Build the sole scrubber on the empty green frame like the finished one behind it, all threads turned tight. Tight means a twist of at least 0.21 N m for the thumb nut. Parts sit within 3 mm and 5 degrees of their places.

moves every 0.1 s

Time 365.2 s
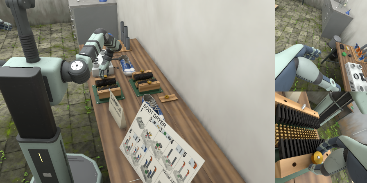C536 R440720598500600500440500420036t513515605i520563605m506563605r492533555e443632569 L295630609585542532548462421080t513510603i518411604m503411605r489410602e244634521

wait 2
Rt500501500i500499500
Rt500505500i500496500m500496500
Ri500495500
R501500499500501500500t500505500i500495500m500496500
Rt500505500i500495500m500496500
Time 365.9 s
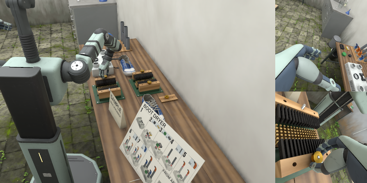C536 R440720598500600500439500421027t513520605i520559605m506560605r492533555e444633569 L295630609585542532548462421080t513510603i518411604m503411605r489410602e244634521

R500500498500501500500t500505500i500499500m500501500
R500500499500502500500t500505500m500501500
R501500499500504500500t500507498i499496499m500497499
R500500499500509500500t502519493i499489497m499490497r500501498
R500499498501516500500t503529487i498483494m499484494r500500497
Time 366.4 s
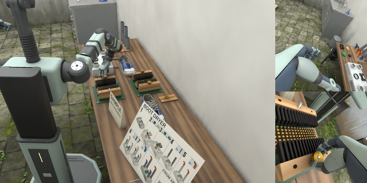C536 R440720598500600500433500425022t512523604i520557605m505559605r492534555e445632568 L295630609585542532548462421080t513510603i518411604m503411605r489410602e244634521

R500499498501527500500t504531486i498482494m499484494
R500499499500537500500r500500498
R500499499500544500500r500500498
R500499499501548500500r500500498
R500499500501551500500r500500498
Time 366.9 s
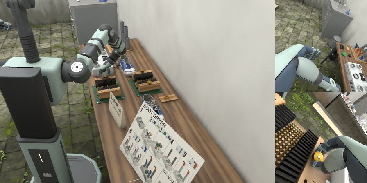C536 R440720598500600500400500495020t513524604i521556605m505558605r492534551e452623561 L295630609585542532548463421080t513510603i518411604m503411605r489410602e244634521

R500499500501551500500
R500500500501551500500r500501498
R500500500501550500500
R501499501500551499500
R501500501500551499500r500501498
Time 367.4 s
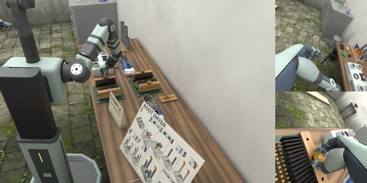C536 R439720598500600499438501579020t513524604i521556605m505558605r492535549e454612552 L295630609585542532548463421080t513510603i518411604m503411605r489410602e244634521

R501500501501551499500
R502499501501550500500
R502499501501546500500e474491504
R502499501501542499500e476495505
R503499501501540500500
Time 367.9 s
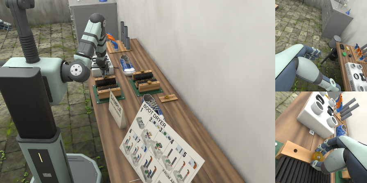C536 R439720598500600500519500598020t513524604i521555605m505557605r492535547e443606553 L294630609585542532548462421080t513510603i518411604m503411605r489410602e245634521

R503499500501539500500
R503499500500540499500
R503499501500544499500
R503499500500549500500
R503499500501551500500
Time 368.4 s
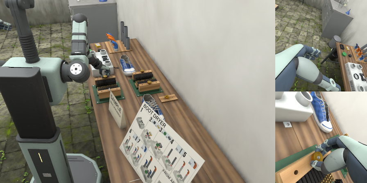C536 R439720598499600500578501562020t513523604i521555605m505557605r492535547e418608560 L294630609585541532548462421080t513510603i518411604m503411605r489410602e245634521

R503499499501553499500
R503499499500553499500t503532485r500501500
R503499499500552500500
R503499498500552500500
R503499498500552500500
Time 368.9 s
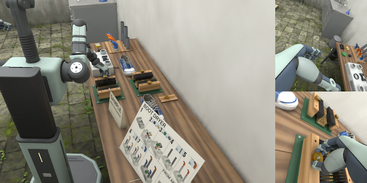C536 R439720598500600501593500462020t512523604i521554605m505557605r491536547e415618566 L295630609585542532548462421080t513510603i518411604m503411605r489410602e245634521

R502499497500552500500
R502499497500552501500
R501499497500548501500
R501499497500542501500
R500499497499532501500
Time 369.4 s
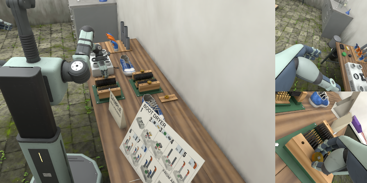C536 R440720599501600501533500406020t510524604i521554605m505558605r492536547e423629571 L295630609585542532548462421080t513510603i518411604m503411605r489410602e245634521

R500499497499522501500
R500499497500512501500
Rt508532485m500484493
hold
hold
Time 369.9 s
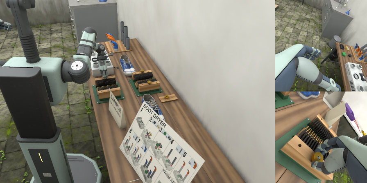C536 R440720598501600500519500402020t511523604i521554605m506558605r491536547e426632572 L295630609585542532548462421080t513510603i518411604m503411605r489410602e244634521

R500499498500506501500
R500499498500512501500
R500499498500518501500
R500499498500523501500
R499499498500526501500t509532485
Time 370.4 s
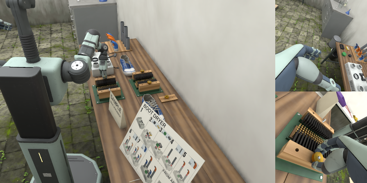C536 R440720598501600500489500401020t509524604i521554605m507558605r492536547e431635572 L295630609585542532548462421080t513510603i518411604m503411605r489410602e244634521

R499499498500525501500
R499499498500523502500e522504497
R499499498501519501500t512532485i496486495
R499498498501515501500
R498498499500511501500t515532485
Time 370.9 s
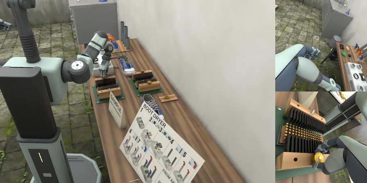C536 R440720598501600500458501409020t507524604i521553605m507559605r492536547e442637570 L295630609585542532548463421080t513510603i518411604m503411605r489410602e244634521

R498499499500507501500
hold
hold
Rt516533484m497482492
Rt513526490i497489497m498486495
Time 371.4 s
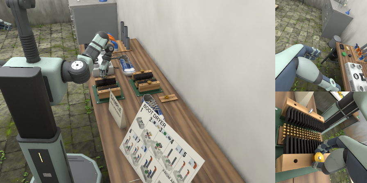C536 R440720598501600500453500412020t510524604i521553605m506559605r492536547e443637570 L295630609585542532548463421080t513510603i518411604m503411605r489410602e244634521

R497498499t504509498i499496499m499495499
R497498499500499501500t498500500i500500499m501500500
R497498500500498501500t499500500i500501500m501501500
R498498500501496502500t500500499i500501500
R499499500501492502500i500501500m500501500
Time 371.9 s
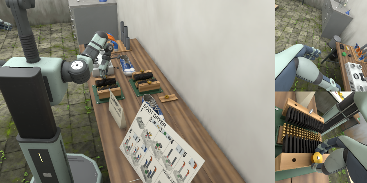C536 R440720598501600500455500410025t509521604i522556605m508560606r491536547e442637570 L295630609585542532548463421080t513510603i518411604m503411605r489410602e244634521

R500500499501486501500t500498499i499502499m500503499
R499500499500476500500t501493500i499506500m499506500r500499502
R500500499500465500500t503492500i499508500r500498505
R500500499500459500500t503495500i499506500m498503500r500498505
R501500499500458500500t503499501i499502500m498500500r500499505
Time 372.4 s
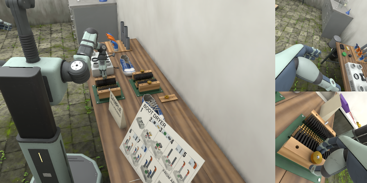C536 R439720598500600500505500400039t511514604i521564605m507566605r492534551e428633572 L294630609585542532548462421080t513510603i518411604m503411605r489410602e244634521

R502500498500457500500m499498500r500499504
R502499498500457501500
R501499499500457500500m500498500r500500502
R501500499500460500500
R500500499500475500500
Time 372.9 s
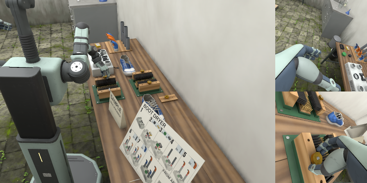C536 R439720598500600500578500437037t512515605i520564605m505564605r492534555e417623569 L294630609585542532548462421080t513510603i518411604m503411605r489410602e245634521

hold
hold
hold
hold
Rt500503500i500499500m500498500
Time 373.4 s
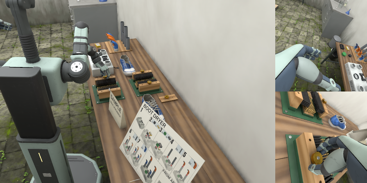C536 R439720598500600500580500440036t512515605i520564605m505563605r492534555e416622568 L295630609585542532548462421080t513510603i518411604m503411605r489410602e245634521

Rt500506500i500495500m500495500
Rm500495500
R501500499500501500500t500506500i500496500m500495500
Rt500501500i500496500m500495500
R501500499500502500500i500496500m500495500
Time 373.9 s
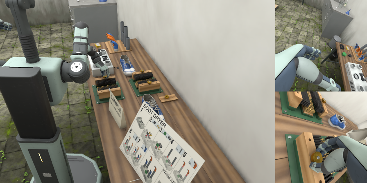C536 R439720598500600500579500439026t512520605i520558605m505558606r492534555e416622568 L295630609585542532548462421080t513510603i518411604m503411605r489410602e245634521

R501499499500504500500i500496500m500500499
R501500499500506500500t500503499i499500500m500498499
R501500499500510500500t501516496i499495499m499493497r500500499
R501500499500514501500t503527491i499490497m499487496r500500497
R501499499500515500500i499489496m499488495
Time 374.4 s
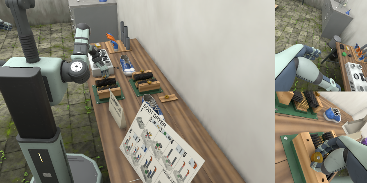C536 R439720598500600500567500425022t511522604i520555605m505556605r492534554e418625569 L295630609585542532548462421080t513510603i518411604m503411605r489410602e245634521

R501499498500515500500m500487495
R500499498501515500500t505527490i498488496m500485494r500500498
R500499498501514500500t507530488i498488496m499483493r500500498
R500499498500512500500t508533486i497486495m498482492r500500498
R499499498500511501500t509533486r500500498
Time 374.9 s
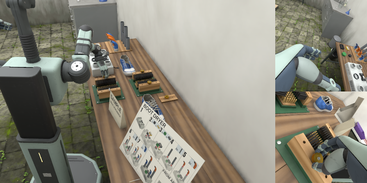C536 R440720598500600500547500411020t508523604i520553604m504557605r492534551e421628571 L295630609585542532548462421080t513510603i518411604m503411605r489410602e244634521

R499499498500510501500t510533486i497488496r500500498
R498499497500509500500t512533486r500501498
R498499497500508500500
R497499497500506501500
R497499498500504501500t513533485r500501498
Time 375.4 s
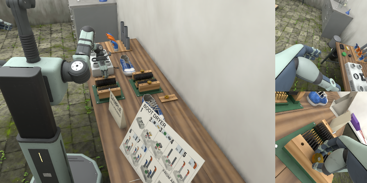C536 R440720598500600501535501406020t507523604i520553605m503557605r492535548e423630571 L295630609585542532548462421080t513510603i518411604m503411605r489410602e244634521

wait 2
Rt513532486i497486495
Rt510525491i498489496m501485494
R499499497500500500500t503509498i499496499m501495498
R499498497500499500500t499500500i499500500m500501500
R499498497500498500500t500499500i499501500
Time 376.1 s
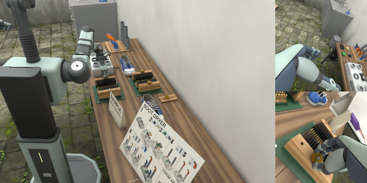C536 R440720598500600500535500406022t507522604i521554605m503557606r492536547e423630571 L295630609585542532548462421080t513510603i518411604m503411605r489410602e244634521

R499499498500496500500i499501500m500501500
R499499498500492500500t501500500i500501500m500501500
R500499499500487501500t500499499i500502499m500503500
R500500499500476501500t501494500i499506500m500506500r500499503
R501500499500466500500t503493500i499508500m501506500r500498505e481485493
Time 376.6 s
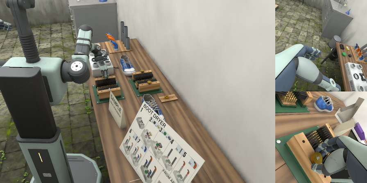C536 R439720598500600500555500416029t508519604i521559605m502561606r492536547e420627570 L295630609585542532548462421080t513510603i518411604m503411605r489410602e244634521

R501500499500467500500t504495500i499506500m502503500r500498505
R501499499500473500500t503499500i500502500r500499505
R501500499500484500500m502499500r500500504
Ri500499500
hold
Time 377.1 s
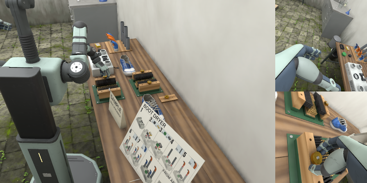C536 R439720598500600500583500444037t512515604i520564605m505564606r492534554e415621568 L294630609585541532548462421080t513510603i518411604m503411605r489410602e245634521

Rr500500501
Rt501502500i500499500m500498499
Rt501505500i500495500m500494499
R501499499m500495500
Rt500504500i500496500m500496500
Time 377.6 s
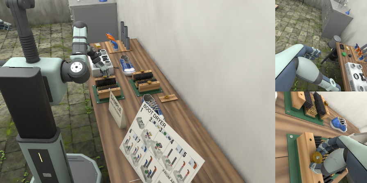C536 R439720598500600500583500444028t513519604i520559605m505558605r492534555e415621568 L295630609585542532548462421080t513510603i518411604m503411605r489410602e245634521

Rt500504500i500496500m500496500
R501499499501501500500t500499500i500496500m500495500
Ri500496500m500501500
R501500499500503500500t500501500i500501500m500499500
R500500499500506500500t501514497i499495498m500494497r500500499
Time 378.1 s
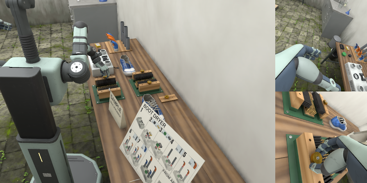C536 R439720598500600500581500441026t512518604i520557605m505557605r492534555e415621568 L295630609585542532548463421080t513510603i518411604m503411605r489410602e245634521

R501500499500511500500t502526492i498489496m499488495r500500497
R501500499500514500500
R501499499500516500500i499489497m499488496
R501499498500516501500r500500498
R500499498500515501500t505524491i498488496m500486494r500500498
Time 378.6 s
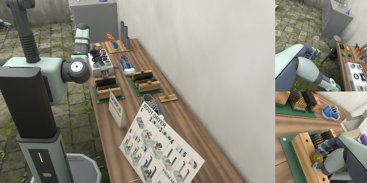C536 R440720598500600500564500424021t510522604i520554605m505557605r492534552e418625569 L295630609585542532548462421080t513510603i518411604m503411605r489410602e245634521

R500500497500513500500t507528489i498488496m500484493r500500498
R499500497500512500500t508530487i497486495m500482492r500500498
R499499498500511500500r500500498
R499499498500510500500i497488496r500501498
R499499497500509500500r500501498
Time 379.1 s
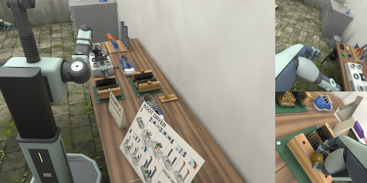C536 R440720598501600500545500411020t508523604i520553604m508557605r492534549e421628571 L295630609585542532548462421080t513510603i518411604m503411605r489410602e245634521

R499500497500507501500t510530487
R498500497500506501500
Rt512530487r500501499
R498499497500502500500
Rt513531487m496481491r500501499
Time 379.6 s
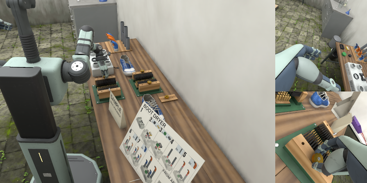C536 R440720598500600500539500408020t508523604i520552604m508557605r492536547e422629571 L295630609585542532548463421080t513510603i518411604m503411605r489410602e245634521

hold
Rt510524491i498491497m498485494
R497499497500500501500t503509498i500497499m501494498
R497499497500499501500t499500500i500501500m503500500
R497499498500498500500t499500500i500501500m502500500
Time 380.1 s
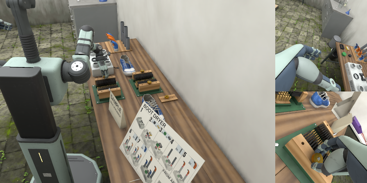C536 R440720598500600501540501408023t509520604i521554605m507558606r492536547e422628571 L295630609585542532548463421080t513510603i518411604m503411605r489410602e244634521

R498499498500496500500t499500500i499501500m501501500
R499499498500492500500t499500500i499500500
R499500498500487500500t499498499i499502499m500503499
R499500499500475500500t501494499i500507500m500506499r500499503
R500500499499467501500t502493500i499509500m499505500r500499504
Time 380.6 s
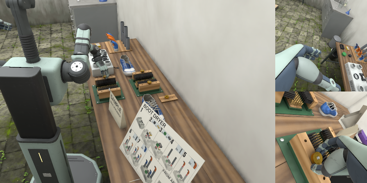C536 R439720598500600500564500424032t509517604i520559605m508563605r492535548e419626570 L295630609585542532548462421080t513510603i518411604m503411605r489410602e244634521

R500500499500474500500t503496500i500508500m498502500r500499504
R501500499500486500500t503500500i500503500r500499505
R502500499500494500500t502501500r500499504
R502500499t501501501i500499501r500499504
hold
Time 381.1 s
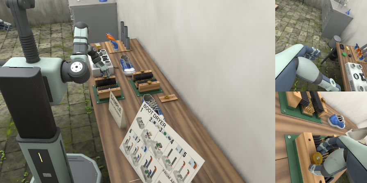C536 R439720598500600500578500438037t512515604i520564605m506563605r492534555e416622568 L295630609585542532548462421080t513510603i518411604m503411605r489410602e245634521

hold
Rt500502500i500498500m500499500
Rt500505500i500495500m500495500
R501499499500501500500t500506500i500494500
Ri500494500m500495500
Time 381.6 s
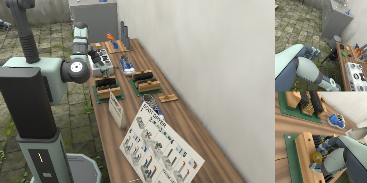C536 R439720598500600500578500437028t512519605i520559606m506559605r492534555e416622568 L295630609585542532548462421080t513510603i518411604m503411605r489410602e245634521

R501500499500501500500t500505500i500494500m500495500
R501500499500502500500t500500499i500494500m500495500
R501500499500504501500t501506498i500497499m499498499
R501500499501506501500t502519494i499491497m499493497r500501498
R500500499501510500500t504531488i498486494m499487494r500500497
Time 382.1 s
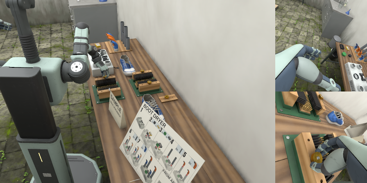C536 R439720598500600501573501431022t512521604i520555605m505557605r492534554e417623569 L295630609585542532548462421080t513510603i518411604m503411605r489410602e245634521

R500500498500514500500t503530488
R501499498500515500500t503523493i498489497m500490496r500500498
R501499498500515500500t504525491i497488496m499488495r500500498
R500499498500515500500t506528489i497487496m499486494r500500498
R500499498500514500500t508531486i497486494m499484493r500500498
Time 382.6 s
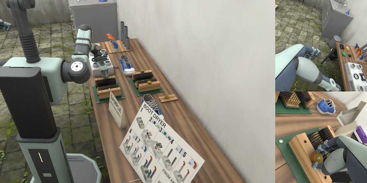C536 R440720599500600501552500414020t509523604i520553605m505557605r492534551e420627570 L295630609585542532548462421080t513510603i518411604m503411605r489410602e245634521

R499499497500513500500i498486495r500500498
R498499497500512501500t509531487r500500498
R498499497500510501500r500501498
R498499497500509500500
R498499497500507500500t512531486r500501499
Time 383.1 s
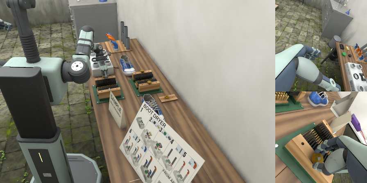C536 R440720599501600501535500406019t507523603i521552604m506558605r492535548e423629571 L295630609585542532548463421080t513510603i518411604m503411605r489410602e245634521

R498499497500506501500
hold
Rt514531486m498482492r500501499
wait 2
Rt508517495i498494498m499490497
R497498497t499500500i500499500m500499500r500499501
Rt499500500i500501500m500501500
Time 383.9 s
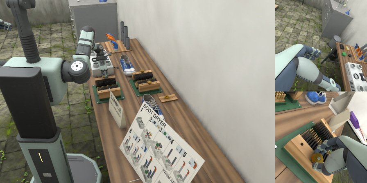C536 R440720598500600501532501405022t507521604i522552605m507559605r492535547e424630571 L295630609585542532548462421080t513510603i518411604m503411605r489410602e244634521

R498497497t499500500
R498497498500501500500t500500499i499501499m500501499
Rt500500499
Rt500496500i499504500m500505500
R500499499t503491500i499509500m499508500r500499503
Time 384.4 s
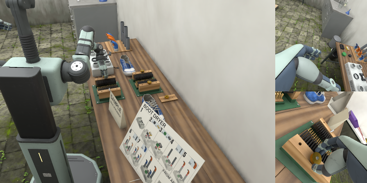C536 R439719598500600501531500405029t507519604i522558605m507562605r492535548e424629571 L295630609585542532548462421080t513510603i518411604m503411605r489410602e244634521

Rt504493500i499510500m499506500r500499505
Rt504496500i498507500m499503500
Rt503500501i499502501m499499501r500500504
Rr500500503
Ri500499500
R502499498m500499500
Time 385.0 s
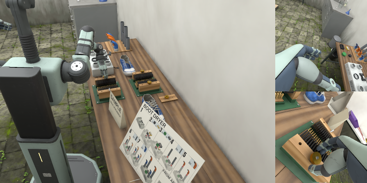C536 R439719598500600501531501405040t512514605i520565606m505566606r492534555e424629571 L295630609585542532548462421080t513510603i518411604m503411605r489410602e245634521

Rr500500501
hold
hold
R504488498t500497500i500503500m500502500
R509477496
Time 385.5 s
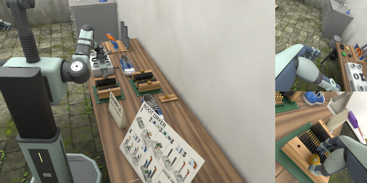C536 R440716598500600501531501405041t512513605i520566605m506566606r492534556e424628571 L295630609585542532548462421080t513510603i518411604m503411605r489410602e245634521

R522475491500499500500
R535479486500497500500
R542488484500490501500
R544495483499481500500
R545498483499473500500e508482489
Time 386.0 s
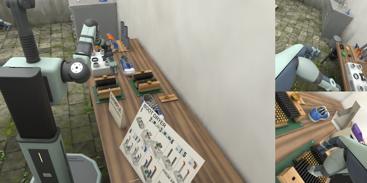C536 R460709590500600500550500413044t512511605i520568605m506567606r492534556e431617565 L295630609585542532548463421080t513510603i518411604m503411605r489410602e245634521

R544499483500468500500
R544499483501466500500
R544500483500465500500
R544500484500466500500
R544500484500466500500
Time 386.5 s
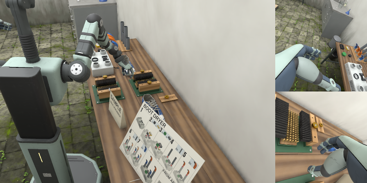C536 R483709581499600500591501459044t512511605i520568605m506567606r492534556e438607556 L295630609585542532548462421080t513510603i518411604m503411605r489410602e244634521

R545499484501465500500
R544499484501465500500
R544500484501465499500
R544500483500465499500
R544500483500465500500
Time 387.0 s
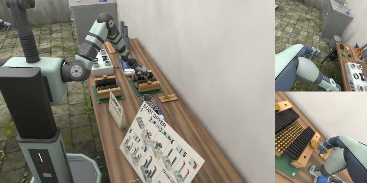C536 R506709572499600500597501523044t512511605i520568605m506567606r492534556e455602541 L295630609585542532548462421080t513510603i518411604m503411605r489410602e244634521

R544500484500465500500
R545500484500465499500e532508471
R545500483500465499500e526515484
R543499485500465500500e527522490
R543499485501464500500e533530487
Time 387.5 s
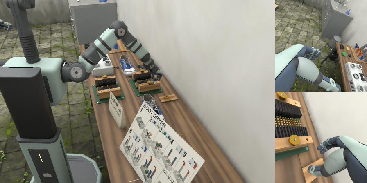C536 R530709564499600500564500577044t512511605i520568605m506567606r492534556e472607527 L295630609585542532548462421080t513510603i518411604m503411605r489410602e245634521

R541502485501465500500
R539508485501467500500
R533518488501471500500
R525527490500476500500
R515528494500485500500
